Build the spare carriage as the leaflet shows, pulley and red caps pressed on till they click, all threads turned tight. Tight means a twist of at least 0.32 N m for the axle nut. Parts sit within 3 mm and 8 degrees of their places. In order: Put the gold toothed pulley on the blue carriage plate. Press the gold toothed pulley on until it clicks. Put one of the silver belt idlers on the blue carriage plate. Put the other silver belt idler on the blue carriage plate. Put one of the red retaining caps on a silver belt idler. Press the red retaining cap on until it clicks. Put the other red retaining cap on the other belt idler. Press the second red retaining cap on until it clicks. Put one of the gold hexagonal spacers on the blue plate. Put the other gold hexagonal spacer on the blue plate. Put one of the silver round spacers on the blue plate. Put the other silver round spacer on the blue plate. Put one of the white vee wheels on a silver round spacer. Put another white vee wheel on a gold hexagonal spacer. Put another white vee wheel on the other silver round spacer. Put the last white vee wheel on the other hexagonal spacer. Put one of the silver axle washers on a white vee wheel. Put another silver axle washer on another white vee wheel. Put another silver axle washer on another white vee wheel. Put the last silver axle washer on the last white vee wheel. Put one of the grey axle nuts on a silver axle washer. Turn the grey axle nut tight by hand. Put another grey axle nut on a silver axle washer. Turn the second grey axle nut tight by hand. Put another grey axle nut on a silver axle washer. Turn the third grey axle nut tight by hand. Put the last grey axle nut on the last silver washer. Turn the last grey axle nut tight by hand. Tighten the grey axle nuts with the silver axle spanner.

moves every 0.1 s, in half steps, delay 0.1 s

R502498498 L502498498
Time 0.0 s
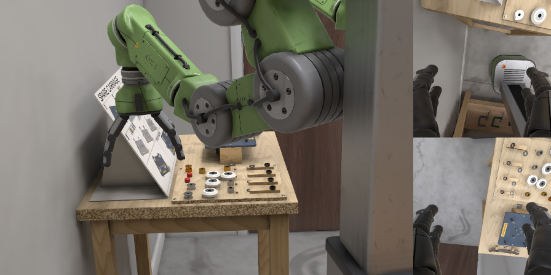C518 R554572580500600500401500487126t518426647i518574647m482574647r482426647e584527511 L463591506500600500599500513126t518574647i518426647m482426647r482574647e506555447

B500498502
B501495507
B502489515
B502483522
B503477530
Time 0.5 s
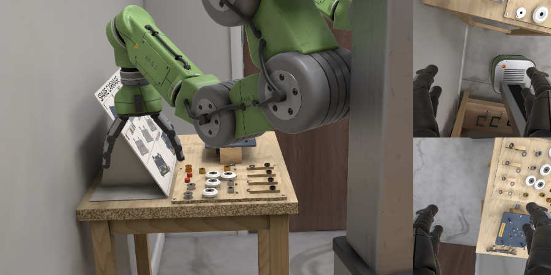C518 R552572580500600500401500484126t518426647i518574647m482574647r482426647e585526512 L463591503500600500599500515126t518574647i518426647m482426647r482574647e507555446

B504472537
B506467544
B507462550
B507457556
B508453562
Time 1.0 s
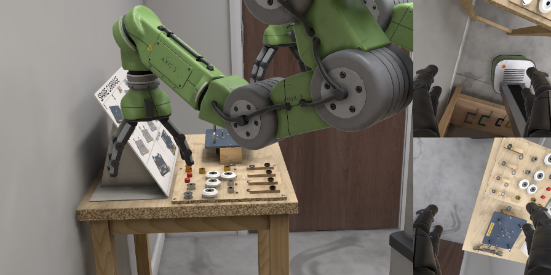C518 R544572582500600500405500469126t518426647i518574647m482574647r482426647e586526519 L468591492500600500595500531126t518574647i518426647m482426647r482574647e519555443

B509450567
B511446572
B511443576
B512440579
B512439582
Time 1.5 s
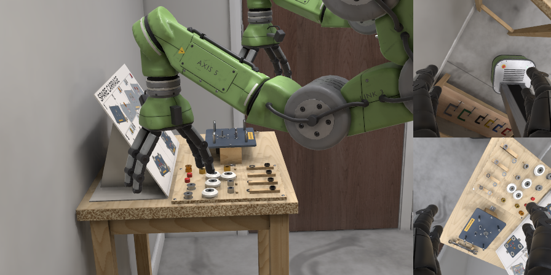C518 R530572581500600500416500446126t518426647i518574647m482574647r482426647e587526531 L480591475500600500584500554126t518574647i518426647m482426647r482574647e541555440

B513437584
B513436585
B513435587
R504500502 B513436586
B513436586
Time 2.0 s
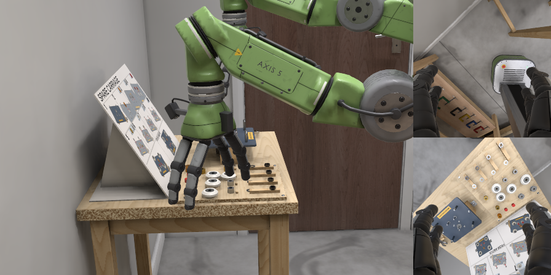C518 R514572576500600500437500423126t518426647i518574647m482574647r482426647e584526545 L499591460500600500563500577126t518574647i518426647m482426647r482574647e567555445

B513437585
B513438583
B512439580
B511442576
B510445573
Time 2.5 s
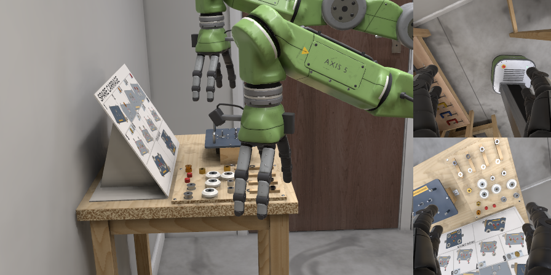C518 R501572567500600500463500407126t518426647i518574647m482574647r482426647e576526558 L521591451500600500537500593126t518574647i518426647m482426647r482574647e591555458

B510449568
B509453564
B508457558
B507461552
B506465546
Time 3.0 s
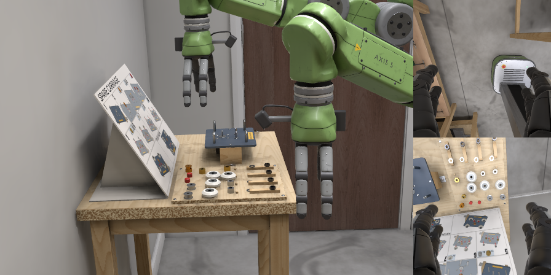C518 R492572557500600500486500401126t518426647i518574647m482574647r482426647e568526567 L540591449500600500514500599126t518574647i518426647m482426647r482574647e607555473

B504471539
B503476532
B503481524
B502487517
B501493509
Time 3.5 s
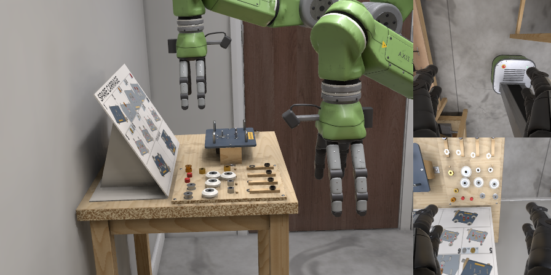C518 R489572551500600500498500400126t518426647i518574647m482574647r482426647e562526570 L550591450500600500502500600126t518574647i518426647m482426647r482574647e614555483

hold
hold
hold
hold
hold
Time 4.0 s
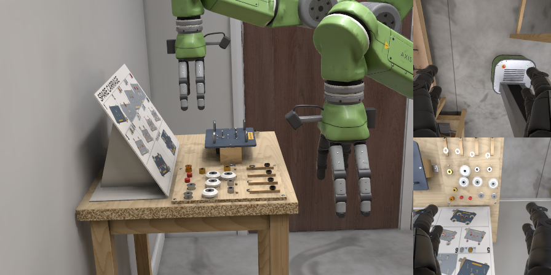C518 R489572550500600500499500400126t518426647i518574647m482574647r482426647e562527571 L550591450500600500501500600126t518574647i518426647m482426647r482574647e614555484

hold
R511502505t500505500i500495500m500495500r500505500
R523506506t500510500i500490500m500490500r500510500
R545514509t500511500i500489500m500489500r500511500
R564520514t500510500i500491500m500491500r500509500
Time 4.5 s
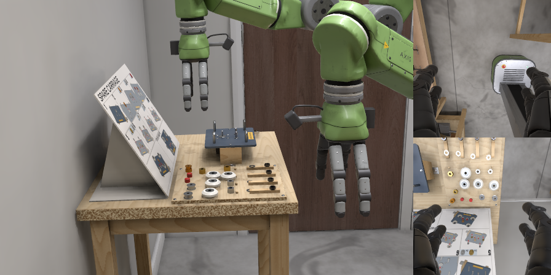C518 R492573551500600500499500400117t518434647i518566647m482566647r482434647e564528571 L550591450500600500501500600126t518574647i518426647m482426647r482574647e614555484

R580528516500502500500t500503502i500492502m500492502r500508502
R586530517t500495500i500500499m500500499r500500499
R588532519500502498500t500499499i500499499m500499499r500501499
R586532519t500502499
R580532518t500504500
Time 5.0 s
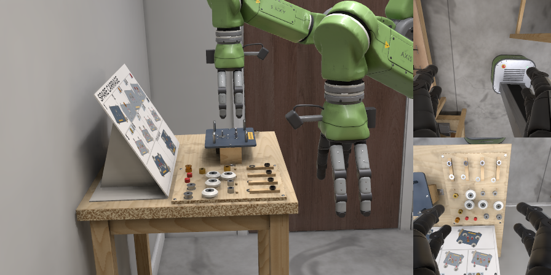C518 R510580555499600499498499400108t518436647i518559647m482559647r482441647e582540576 L550591450500600500501500600126t518574647i518426647m482426647r482574647e614555484

R570528515t500512501i500483501m500483501r500517501e558536514
R549522509502502498500t500502499i500501500m500501500r500499500e535532508 Le498500500
R527516505t500499499i500503500m500503500r500497500e516522502
R510508503
hold
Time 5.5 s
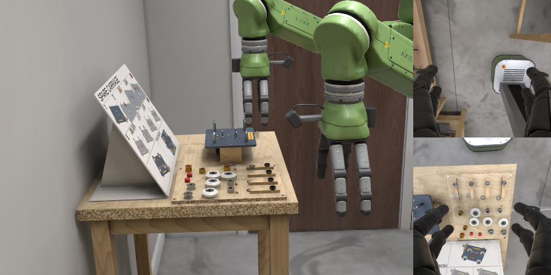C518 R525586558499600500497500400097t518443647i518556647m482556647r482444647e595549580 L550591450500600500501500600126t518574647i518426647m482426647r482574647e614555484

hold
hold
hold
hold
hold
R504500502
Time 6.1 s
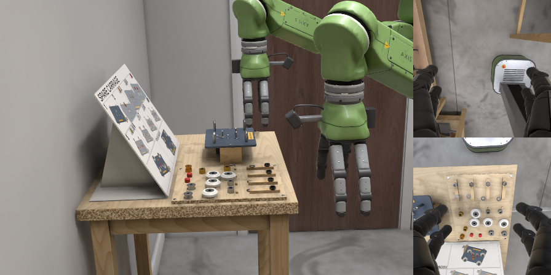C518 R525587558500600500497500400102t518441647i518558647m482558647r482442647e595549580 L550591450500600500501500600126t518574647i518426647m482426647r482574647e614555484

hold
hold
hold
R502494502e498496500 L502494502e500496500
R502482502e498484500 L502482502e500484500
R502470502e498472500 L502470502e500472500
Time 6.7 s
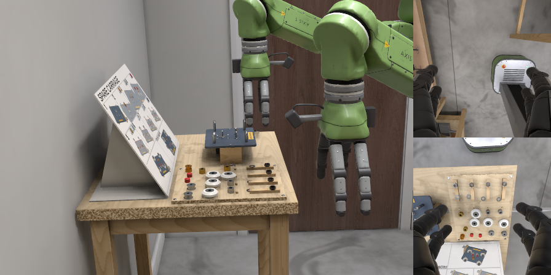C518 R526587558500600500497500400102t518441647i518558647m482558647r482442647e596549580 L550591450500600500501500600126t518574647i518426647m482426647r482574647e614555484

R502470502e498470500 L502470502e498470500
R502482502e498482500 L502482502e498482500
hold
L502498500
hold
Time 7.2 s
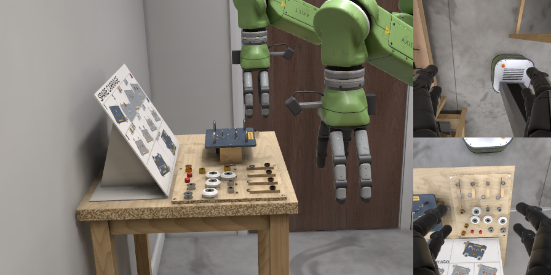C518 R526582558500600500497500400102t518441647i518558647m482558647r482442647e596543580 L550586450500600500501500600126t518574647i518426647m482426647r482574647e614550484

R502498500
Rt500503500
R502500502t500509500i500494500m500494500r500506500
R498504504498502500500t500513500i500489500m500489500r500511500
R491510509498508500500i500489500m500489500r500511500
R481516514500514500500t500506500i500489500m500489500r500511500
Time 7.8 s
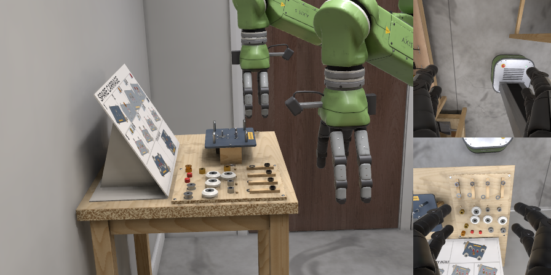C518 R525582558500600500497500400093t518447647i518556647m482556647r482444647e595544580 L550586450500600500501500600126t518574647i518426647m482426647r482574647e614550484

R470522521500522500500t500503500i500489500m500489500r500511500
R461526528500530500500t500503500i500488500m500488500r500512500e472506505
R453530533500536500500t500505500i500488500m500488500r500512500
R447534536500538502500t500507500i500488500m500488500r500512500
R446538538500540502500t500510500i500488500m500488500r500512500
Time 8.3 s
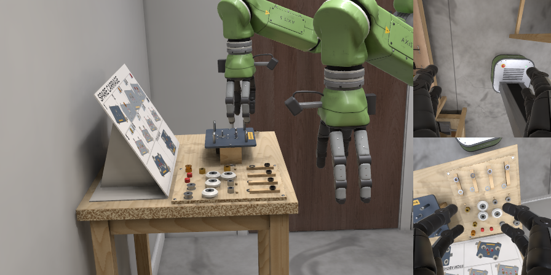C518 R516588564501600500474500403064t518457647i518537647m482537647r482463647e588546581 L550586450500600500501500600126t518574647i518426647m482426647r482574647e614550484

R446538538500542502500t500512500i500488500m500488500r500512500
R446540538500542502500t500512500i500494500m500494500r500506500
R448542538500540502500t500512500i500494500m500494500r500506500
R448542538500540504500t500503499i500493498m500493498r500507498
R447540536500542504500t500501500i500499500m500499500r500501500
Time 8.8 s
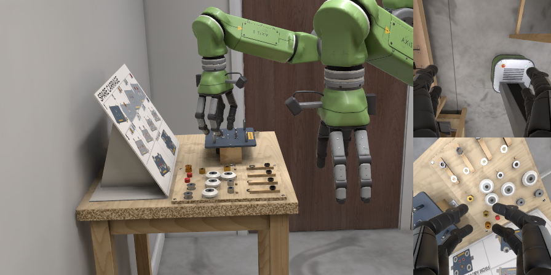C518 R502598572501600500444501417035t518472647i518523647m482523647r482477647e576550583 L550586450500600500501500600126t518574647i518426647m482426647r482574647e614550484

R447538536500542502500t500503500i500499500m500499500r500501500
R449538535500542502500t500510497i500488496m500488496r500512496
R453534531500538504500t500500501i500501500m500501500r500499500
R457532529500534504500t500500501i500503501m500503501r500497501
R466526524500526504500
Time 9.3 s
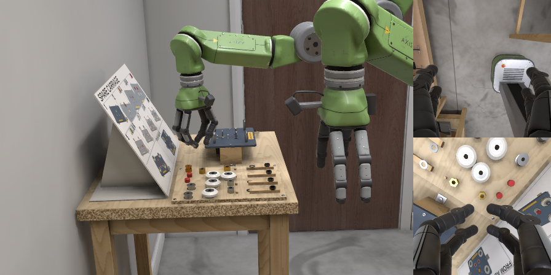C518 R487610582502600500416501446017t518481645i518514645m482514645r482486644e563548586 L550586450500600500501500600126t518574647i518426647m482426647r482574647e614550484

R478522516498520502500t500501500i500503501m500503501r500497501
R489516509498512502500
R494510505500506502500
R500504502
hold
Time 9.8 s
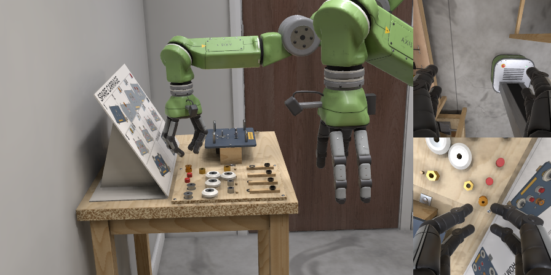C518 R481616585501600499408501460025t518479647i518520647m482520647r482480647e557544588 L550586450500600500501500600126t518574647i518426647m482426647r482574647e614550484

hold
hold
R502500502
R500504502500500502500
R498508502
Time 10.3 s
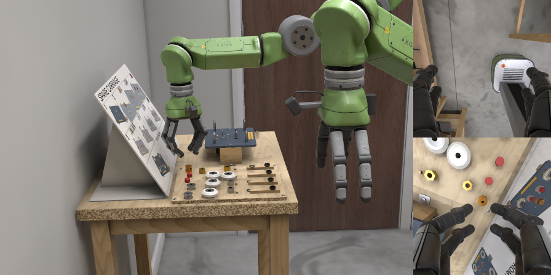C518 R480616585500600500408500461025t518479647i518520647m482520647r482480647e557544588 L550586450500600500501500600126t518574647i518426647m482426647r482574647e614550484

R500510502
R502508502
R504510500
R504510500
R502510500
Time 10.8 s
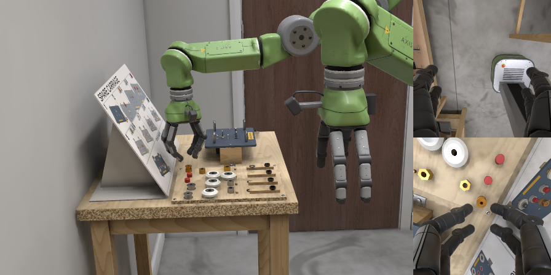C518 R480619586500600500408500461025t518479647i518520647m482520647r482480647e557544588 L550586450500600500501500600126t518574647i518426647m482426647r482574647e614550484

R502510502
R502510502
R504510502
R504508500
R504508500
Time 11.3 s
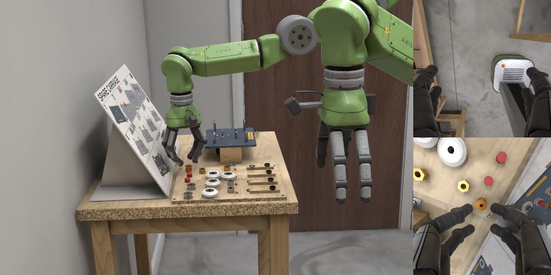C518 R480622586500600500408500461025t518479647i518520647m482520647r482480647e556544588 L550586450500600500501500600126t518574647i518426647m482426647r482574647e614550484

R502510500
R504510502
R504508502
R504508500
R502506500
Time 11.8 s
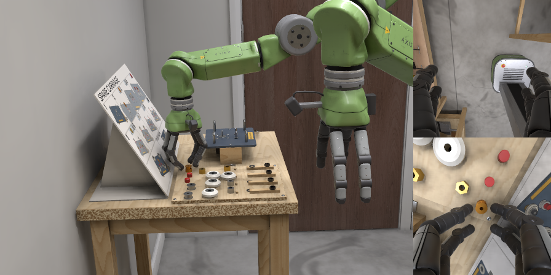C518 R480625586500600500408500461025t518479647i518520647m482520647r482480647e555544588 L550586450500600500501500600126t518574647i518426647m482426647r482574647e614550484

hold
R504500502
hold
hold
hold
hold
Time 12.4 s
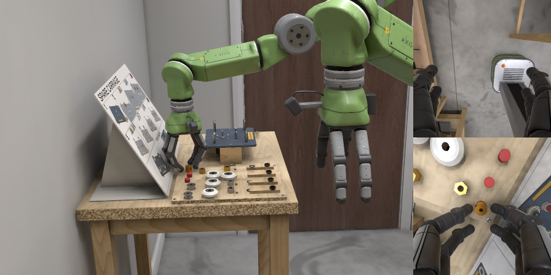C518 R480626586500600500408500461025t518479647i518520647m482520647r482480647e555543588 L550586450500600500501500600126t518574647i518426647m482426647r482574647e614550484

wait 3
Rt500504500i500496500m500496500r500504500
Rt500509500i500495500m500495500r500505500
Rt500507500i500495500m500495500r500505500
Rt500505500i500495500m500495500r500505500
Rt500500499i500499500m500495500r500505500
Rt500502499i500497499m500498499r500502499
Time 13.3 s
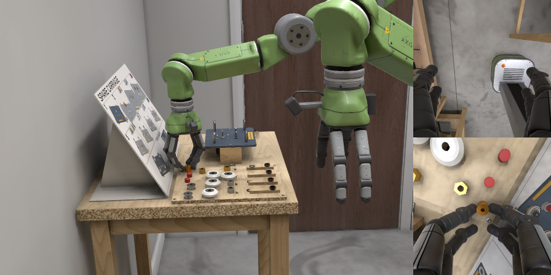C518 R480626586500600500408500461015t518486647i518517647m482515647r482485647e555543588 L550586450500600500501500600126t518574647i518426647m482426647r482574647e614550484

Rt500511495i500484493m500487494r500513494
Rt500519492i500473487m500477488r500523488
Rt500523488i500468482m500473484r500527484
Rt500522489m500478487r500522487
R504494502t500522489i500468483
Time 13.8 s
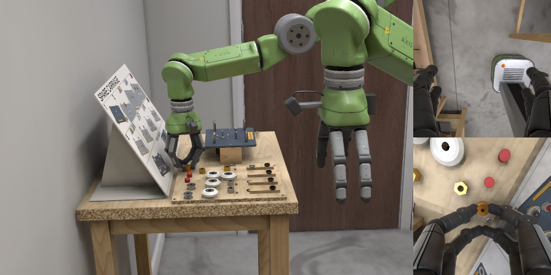C518 R480626586500600500408500461011t518488646i518515646m482505643r482495643e555543588 L550586450500600500501500600126t518574647i518426647m482426647r482574647e614550484

R509484507
R516474516
R525458532500498500500
R535444543500496500500
R540434552500496500500
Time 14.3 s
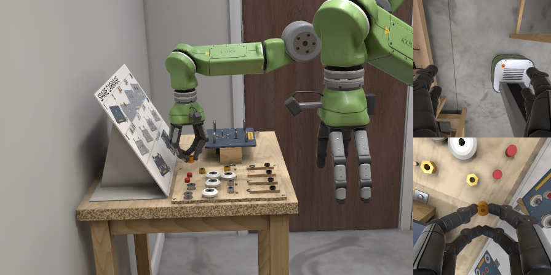C518 R483620590499600500408499460010t518488646i518515646m482505643r482495643e559548590 L550586450500600500501500600126t518574647i518426647m482426647r482574647e614550484

R542432556500496498500
R540438558500496498500
R540450556502496498500
R540464558502496498500
R542480558500496498500
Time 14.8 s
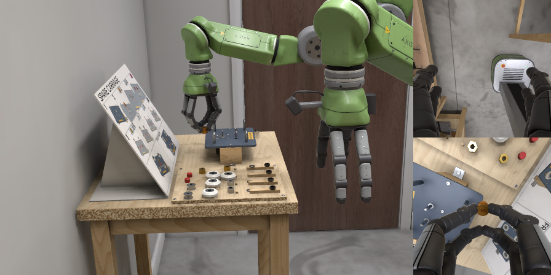C518 R492605603498600500410499457010t518488646i518515646m482505643r482495643e569552596 L550586450500600500501500600126t518574647i518426647m482426647r482574647e614550484

R542502558500496498500
R540516556500496498500
R535520551502496498500
R530518541
R521516526
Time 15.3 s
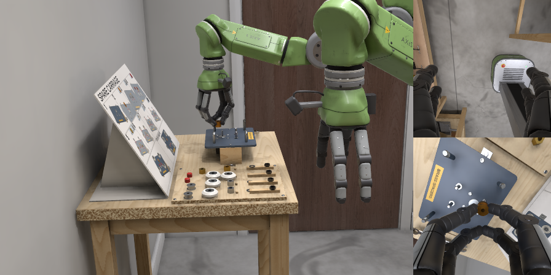C518 R502606619499600500412499453010t518488646i518515646m482505643r482495643e576556601 L550586450500600500501500600126t518574647i518426647m482426647r482574647e614550484

R511510513
hold
R502500500
hold
hold
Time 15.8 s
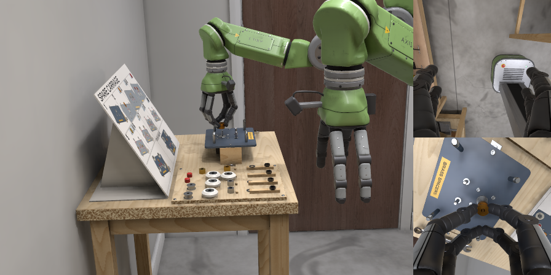C518 R504608622500600500412500453010t518488646i518515646m482505643r482495643e578557603 L550586450500600500501500600126t518574647i518426647m482426647r482574647e614550484

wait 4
R500498500
hold
hold
hold
R504498500
R506498499
R506500501
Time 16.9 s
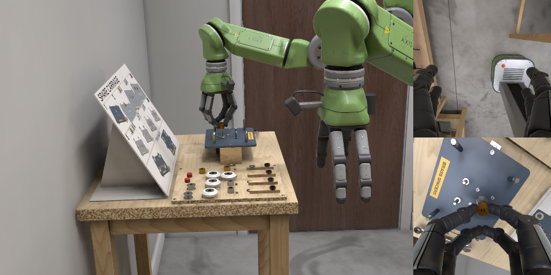C518 R504608622500600500412500453010t518488646i518515646m482505643r482495643e578557603 L550586450500600500501500600126t518574647i518426647m482426647r482574647e614550484

R504504502
R502510502
R502510500
R502510500
R502510500
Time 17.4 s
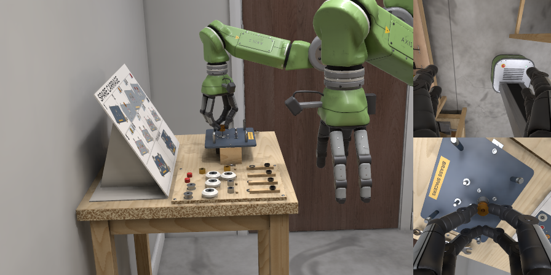C518 R504610622500600500412500453010t518488646i518515646m482505643r482495643e579558603 L550586450500600500501500600126t518574647i518426647m482426647r482574647e614550484

R502510500
R502510500
R502510500
R502510500
hold
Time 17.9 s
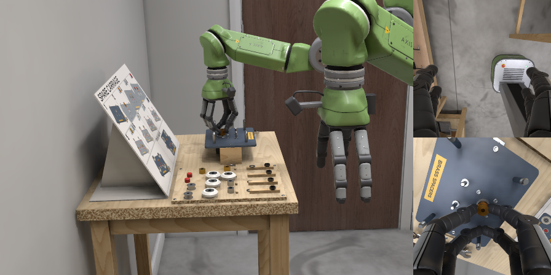C518 R504613622500600500412500453010t518488646i518515646m482505643r482495643e579559603 L550586450500600500501500600126t518574647i518426647m482426647r482574647e614550484

hold
Rt500518491i500472486m500482490r500518490
R502500500500502500500t500508497i500488496m500492497r500508497
Rt500499500i500500501m500500501r500500501
Rt500499500i500501500m500501500r500499500
Rt500499499i500502499m500501499r500499499
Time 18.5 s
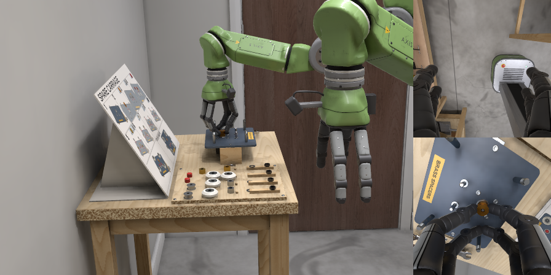C518 R504614622500600500411500454013t518487646i518516647m482507644r482494644e579559603 L550586450500600500501500600126t518574647i518426647m482426647r482574647e614550484

R502498500t500498499i500502499m500502499r500498499
R502480500500498500500t500496500i500504500m500503500r500497500
R502464500i500503500m500503500r500497500
R495470494500498500500i500501500m500506501r500494501
R487486491m500507502r500493502
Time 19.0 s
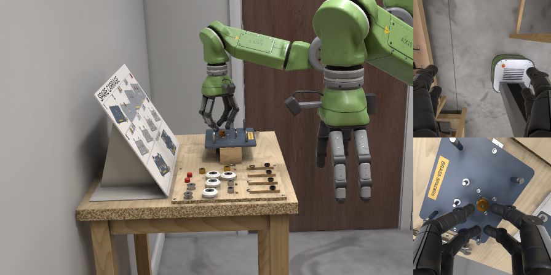C518 R504610622500600500412500453021t518483646i518520646m482510643r482490643e579558603 L550586450500600500501500600126t518574647i518426647m482426647r482574647e614550484

R483498492t500499500m500507502r500493502
R487504493m500505502r500495502
R494510497r500497501
R500516498m500502501r500498501
R502518500
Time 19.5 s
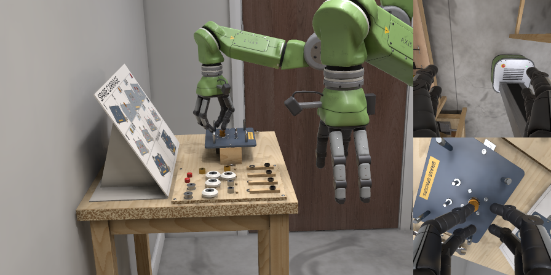C518 R501611620500600500412500453022t518482646i518520646m482518646r482482646e576557602 L550586450500600500501500600126t518574647i518426647m482426647r482574647e614550484

R504524500t500499501
R504526500
R502522500
R502514500t500498502
R502506500
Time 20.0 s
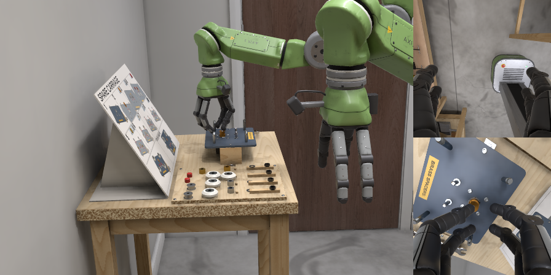C518 R501611620500600500412501453022t519482645i518520646m482518646r482482646e575556603 L551585450500600500501500600126t518574647i518426647m482426647r482574647e614550484

R502498500t500498503
R504492500
R504492500t500498502
Rt500499500
R504496500t500501499
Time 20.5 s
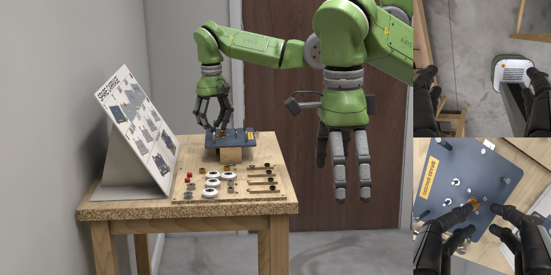C518 R501610620500600500412500453024t519480648i518520646m482518646r482482646e575556602 L550586450500600500501500600126t518574647i518426647m482426647r482574647e614550484

hold
R502498498t500499499i500501500m500503500r500497500
R499494490t500497499i500503500m500504500r500496500
R496488480502498502500
R490480457506496503500
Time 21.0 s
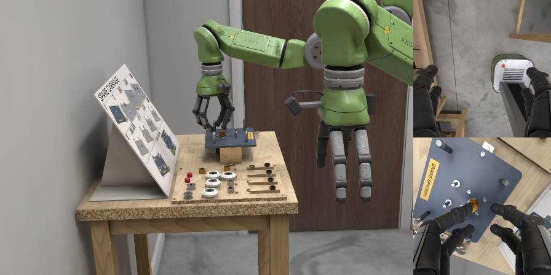C518 R500609619500600500412500453027t519479647i518521646m482521646r482479646e575557602 L550586450500600500501500600126t518574647i518426647m482426647r482574647e614550484

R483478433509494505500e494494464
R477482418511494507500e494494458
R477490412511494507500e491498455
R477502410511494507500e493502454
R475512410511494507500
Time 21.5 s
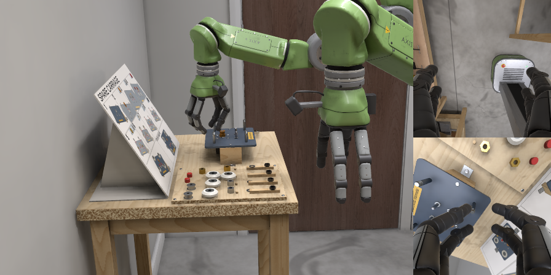C518 R495606600495599509415500448029t519478646i518522646m482522646r482478646e575556593 L550586450500600500501500600126t518574647i518426647m482426647r482574647e614550484

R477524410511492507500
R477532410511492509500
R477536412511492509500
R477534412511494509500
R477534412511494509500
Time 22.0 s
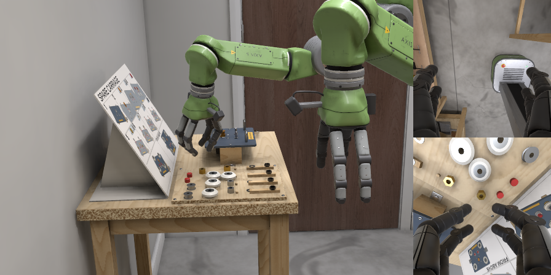C518 R488613577488597519418501443029t519478646i518522646m482522646r482478646e573557580 L550586450500600500501500600126t518574647i518426647m482426647r482574647e614550484

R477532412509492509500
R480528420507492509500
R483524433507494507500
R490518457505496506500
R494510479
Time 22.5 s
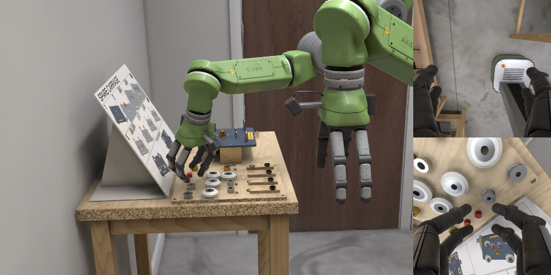C518 R483621556480594527421501438029t519478646i518522646m482522646r482478646e568553567 L550586450500600500501500600126t518574647i518426647m482426647r482574647e614550484

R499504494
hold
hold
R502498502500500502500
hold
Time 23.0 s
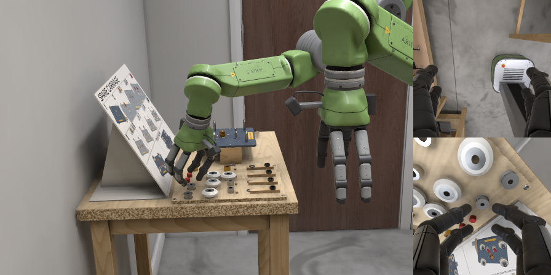C518 R482622554479594526422500438029t519478646i518522646m482522646r482478646e567552566 L550586450500600500501500600126t518574647i518426647m482426647r482574647e614550484

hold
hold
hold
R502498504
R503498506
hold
